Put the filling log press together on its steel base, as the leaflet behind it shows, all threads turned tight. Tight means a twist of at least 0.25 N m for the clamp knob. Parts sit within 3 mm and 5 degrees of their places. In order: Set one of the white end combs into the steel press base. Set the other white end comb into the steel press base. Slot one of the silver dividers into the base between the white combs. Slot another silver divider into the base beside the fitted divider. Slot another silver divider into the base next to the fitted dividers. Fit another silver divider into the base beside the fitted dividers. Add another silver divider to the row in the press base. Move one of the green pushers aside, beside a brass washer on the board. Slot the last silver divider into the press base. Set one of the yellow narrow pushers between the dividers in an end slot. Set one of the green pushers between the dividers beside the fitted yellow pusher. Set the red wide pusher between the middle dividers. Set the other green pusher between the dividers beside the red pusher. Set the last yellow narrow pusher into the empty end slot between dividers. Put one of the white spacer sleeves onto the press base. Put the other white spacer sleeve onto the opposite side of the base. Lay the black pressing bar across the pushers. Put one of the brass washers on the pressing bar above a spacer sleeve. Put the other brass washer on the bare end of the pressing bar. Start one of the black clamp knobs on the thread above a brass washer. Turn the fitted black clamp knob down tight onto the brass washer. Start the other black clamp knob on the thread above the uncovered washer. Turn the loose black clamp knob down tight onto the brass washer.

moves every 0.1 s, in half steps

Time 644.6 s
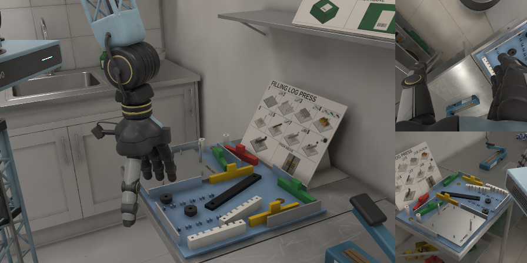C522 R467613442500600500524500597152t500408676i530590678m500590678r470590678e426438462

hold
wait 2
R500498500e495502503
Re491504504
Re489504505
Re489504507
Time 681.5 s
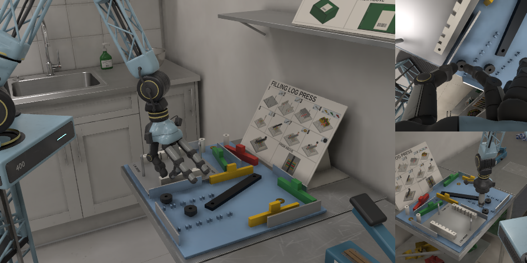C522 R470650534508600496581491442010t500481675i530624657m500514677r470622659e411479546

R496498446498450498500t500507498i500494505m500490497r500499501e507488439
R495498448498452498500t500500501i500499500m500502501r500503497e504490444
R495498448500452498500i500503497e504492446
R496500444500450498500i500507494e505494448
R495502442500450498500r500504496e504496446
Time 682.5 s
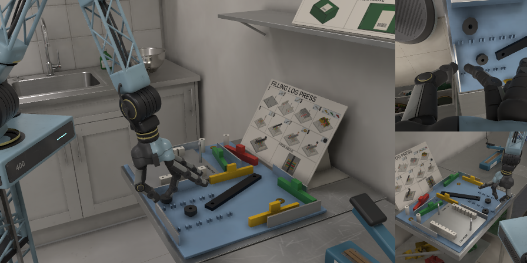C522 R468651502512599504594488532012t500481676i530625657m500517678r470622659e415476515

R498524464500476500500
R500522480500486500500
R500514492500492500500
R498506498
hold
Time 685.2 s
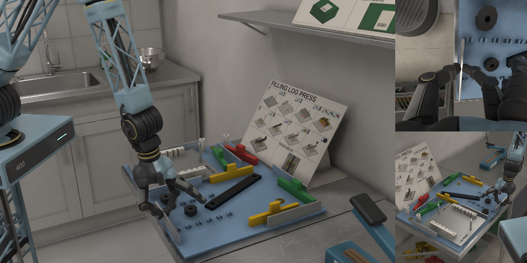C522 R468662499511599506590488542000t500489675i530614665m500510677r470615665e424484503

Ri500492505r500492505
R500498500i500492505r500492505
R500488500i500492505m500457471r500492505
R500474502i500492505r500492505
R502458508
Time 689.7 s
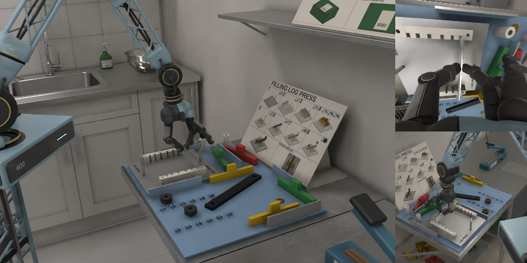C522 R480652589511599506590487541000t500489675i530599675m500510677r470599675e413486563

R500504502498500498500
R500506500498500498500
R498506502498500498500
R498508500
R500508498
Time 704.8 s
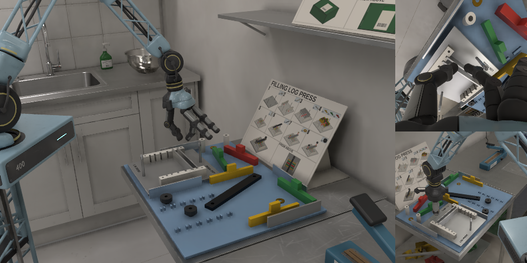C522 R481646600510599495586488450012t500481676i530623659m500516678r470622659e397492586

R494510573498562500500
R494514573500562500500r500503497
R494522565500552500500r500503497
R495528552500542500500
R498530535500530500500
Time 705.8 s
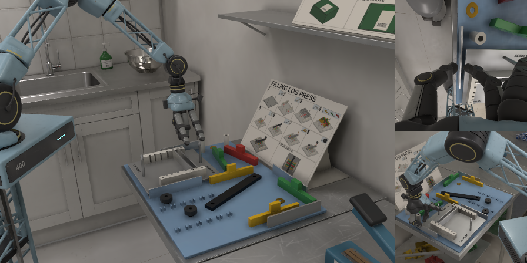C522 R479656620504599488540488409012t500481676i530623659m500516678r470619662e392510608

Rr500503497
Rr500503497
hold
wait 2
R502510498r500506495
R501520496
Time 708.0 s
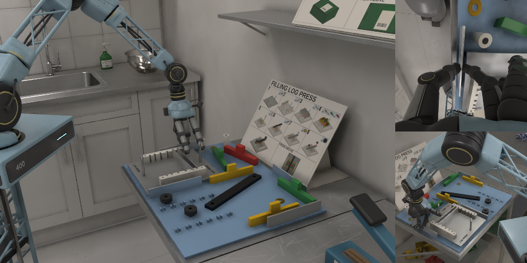C522 R479663620505599489541488410000t500488675i530612667m500509678r470609670e394513610

Ri500496503
Ri500496502r500501499
R500488500i500496502r500499501
R500474498i500498501r500496502
R500454498500496500500i500496502
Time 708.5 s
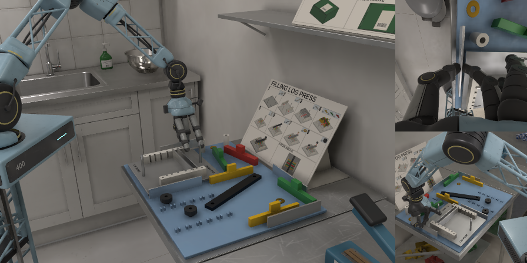C522 R479659619505599489542488410000t500488675i530605672m500509678r470605672e393512610

R499440494500486500500
R496434480500468500500i500496502r500496502
R492438463500450500500i500496502m500456469r500495502
R491452451500442500500
R492468446500440500500i500497501r500496502
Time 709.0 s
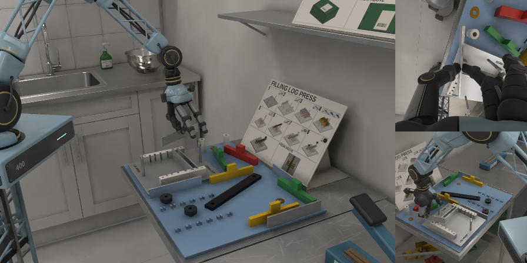C522 R478645613509599492569488428000t500488675i530599675m500509678r470599674e390497597

R492482446500440500500i500497501r500495502
R492486446500442500500
R492490444500442500500i500497501
R492494444500442500500
R492496444500440502500
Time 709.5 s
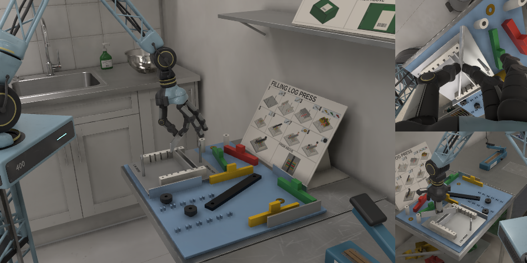C522 R476642598512599499597488481000t500488675i530594676m500509678r470594676e396485577

R492498444502440502500
R492500444502444500500e527476428
R491504443500448500500e526482433
R491510449500454502500e531490438
R495518450500460502500e535496445
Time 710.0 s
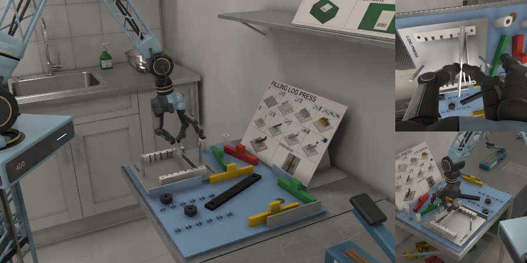C522 R473643583511599506595488529000t500488675i530594676m500509678r470594676e404479558

R496526464500470502500e535504464
R496530482500482502500e531512483
R499526494500492500500e524512497
R502516498e515508501
R500506500e507504503
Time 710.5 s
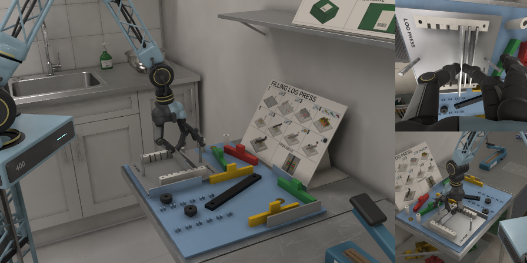C522 R473649580509599508591488541000t500488675i530594676m500509678r470594676e411481554

Re500502502
hold
hold
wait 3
R498500500502498500500
R498502500504498499500
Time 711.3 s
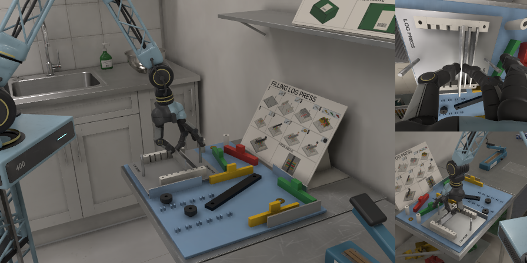C522 R473649580510599509590488541000t500488675i530594676m500509678r470594676e411481553

R498502498503498497500
R498504500
R498504500
R500506498
R500506498
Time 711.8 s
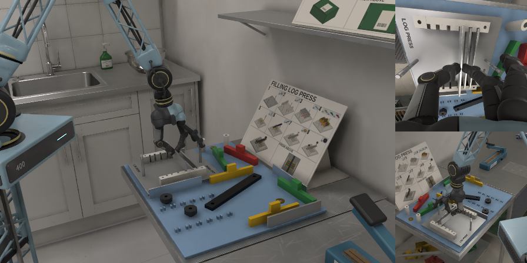C522 R473651580511599510590486541000t500488675i530594676m500509678r470594676e412481552

R500504498
R502504498
R500504498
R500504500498500498500
R498502502495500497500
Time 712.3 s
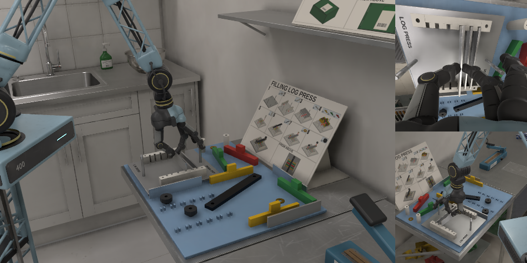C522 R473652580511599509590486541000t500488675i530594676m500509678r470594676e413482553

R498502502
R498504502498500498500
R500506500
R498508500498500500500
R500508500
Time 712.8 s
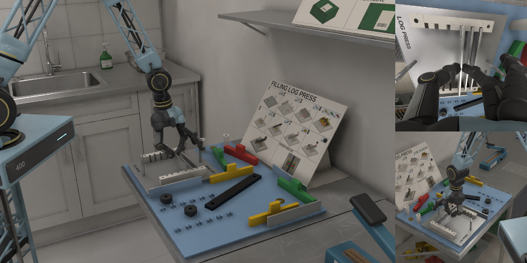C522 R473654580512599507590486542000t500488675i530594676m500509678r470594676e413483556

R500508500
R500508500
R498510500
R500508500
hold
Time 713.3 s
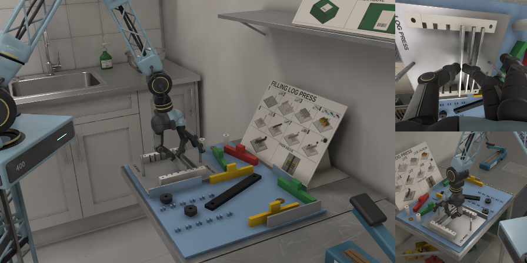C522 R473656580512599507590487542000t500488675i530594676m500509678r470594676e415485557

hold
R500500498t500525486m500459473
R500502498t500512495m500480490
Rt500499500m500499500
Rm500501500
hold
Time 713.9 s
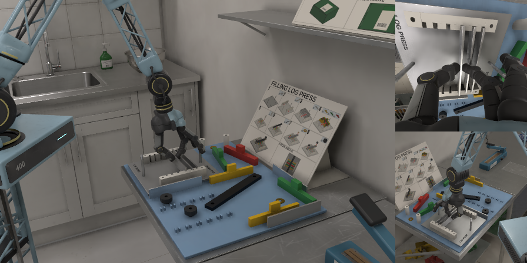C522 R473657580512599507590486542002t500486675i530594676m500511679r470594676e415485557

Rt500500499m500500499
Rt500499499m500500499
Rt500496499m500503499
Rt500496500i500506497m500504500r500506497
Rt500497501i500518491m500504500r500518491
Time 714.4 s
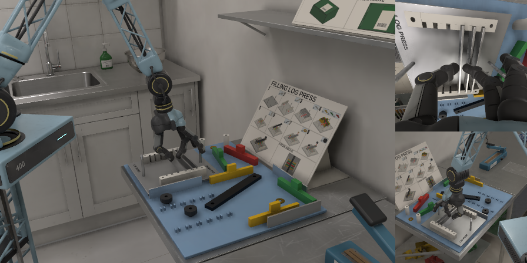C522 R473656580512599507590486542006t500484674i530594676m500513678r470595676e415485557

R500498500i500520489r500520489
R500488500i500514491m500502501r500514491
R503478497500502500500
R515470486500506500500i500506495r500506495
R535472474500512500500i500507494r500507494
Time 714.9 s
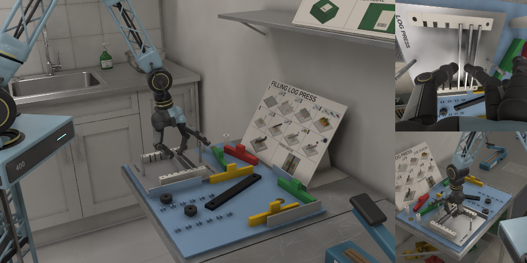C522 R474652579512599506591486540011t500482675i530616664m500517678r470616664e412483556

R560480456500518500500t500499501i500507494r500507494
R577488442500524500500i500505496r500505496
R582496435500530500500i500504497e532518497
R582500435500534500500r500502499
R581500439500536500500
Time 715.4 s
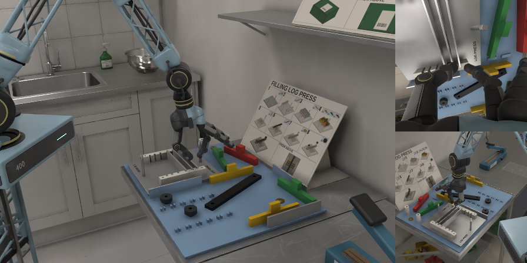C522 R493650564513599504598487517013t500481676i530625657m500517678r470624657e419486553

R581500439498536498500
R575498442498536498500
R572498445500536498500
R572498445500538498500
R569500444500536500500
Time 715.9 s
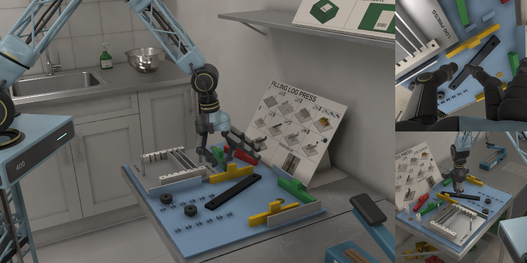C522 R514649549513599499598487483013t500481676i530625657m500517678r470625657e428494554

R568500448500536500500
R568498448500536498500
R568498448500536498500
R568500448500536500500
R570500447500536500500e541550507
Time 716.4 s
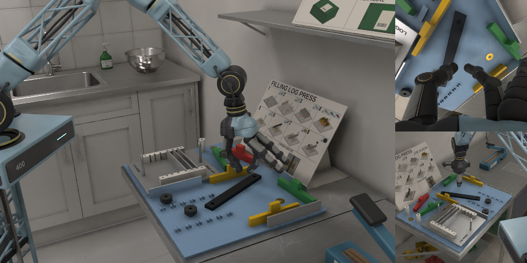C522 R532649534511599495587488451013t500481676i530625657m500517678r470625657e439504555

R570498447500536498500
R572498447500536498500
R575500440500536500500
R578500437500536500500
R583500439500536498500
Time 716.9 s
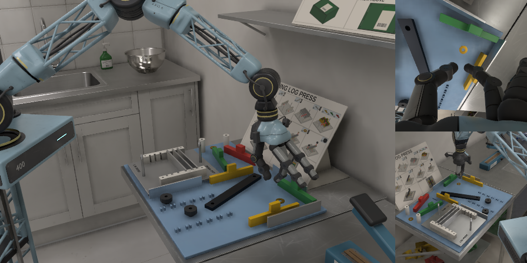C522 R552649519507599491565489425013t500481676i530625657m500517678r470625657e452520552

R583502439500532498500
R581508439500528498500
R568512448500522498500
R552516460500516498500
R533520474502510498500
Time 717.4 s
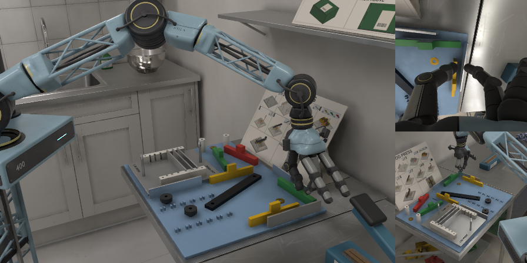C522 R571652505505599489545488412013t500481676i530625657m500517678r470625657e465539542

R519522485502508498500
R509516494
R503510497
hold
R500500500500500500500
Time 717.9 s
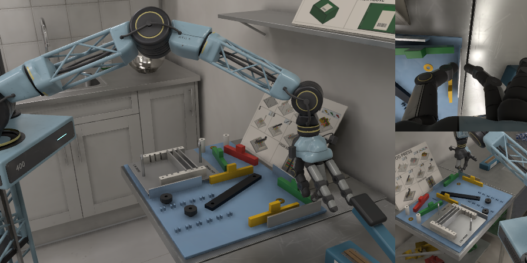C522 R574655502505599490542488410012t500481676i530625657m500517678r470625657e467543540

R500500500
hold
hold
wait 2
R498510498e504510507
R498520498498502500500e506516507
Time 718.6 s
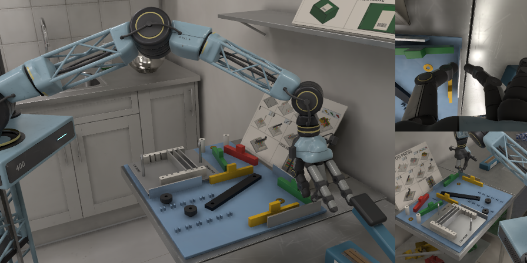C522 R574656502505599490542488410012t500481676i530625657m500517678r470625657e467544540

R500524498e505516503
R499520496500502500500e502512502
R499516496
R500514500t500503500m500497500
R500510500t500506500m500494500
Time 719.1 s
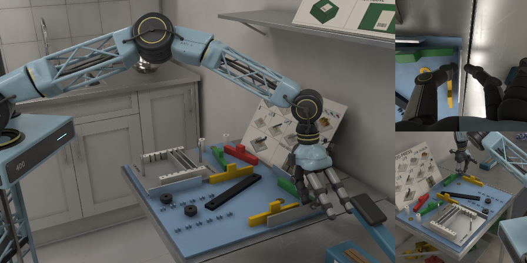C522 R573661502504599489540488409011t500481676i530625657m500516678r470625657e468548541

R500506500
R500504500t500506500m500494500
R500504500t500506499m500494499
Rt500511495i500497503m500482492r500498502
Rt500521489i500493506m500466480r500495504
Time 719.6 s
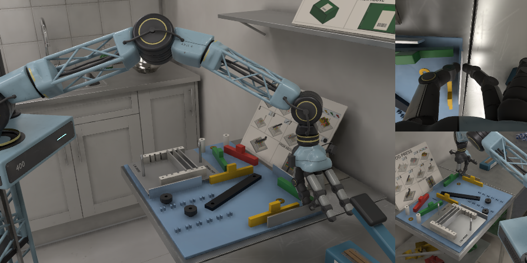C522 R573662502505599489540488409000t500487676i530624657m500511679r470624657e468548540

Rt500530482i500493506m500455468r500492507
Rt500528483i500492506r500492506
Rt500529483i500492506m500455469r500492506
Ri500492506r500492506
Ri500492505r500492505
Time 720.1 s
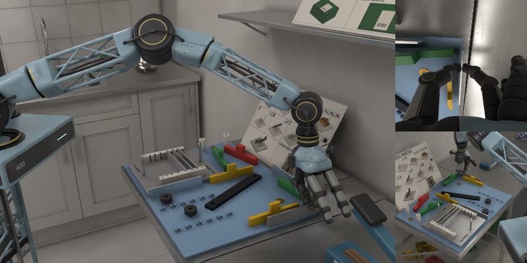C522 R573663502505599489540488409000t500489675i530612667m500510678r470613667e468548540

Ri500492505r500492505
R500498500i500493504r500494504
R500488500i500492504r500493504
R500474500
R498456500500498500500i500494503r500497501
